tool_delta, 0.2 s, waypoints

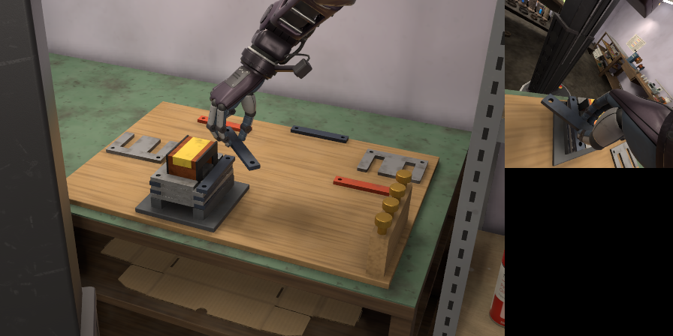R -25 561 1046, 0 100 0, -89 0 -46, 14, tips 13 25 104, 19 52 105, 5 52 104, -9 36 47, -18 35 43. Base. Camera 700, 1 51 86, 100 -1 0

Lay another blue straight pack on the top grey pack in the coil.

R449498486499499533486t502521492i499489496m500491496r500500500l500500500 B500500500
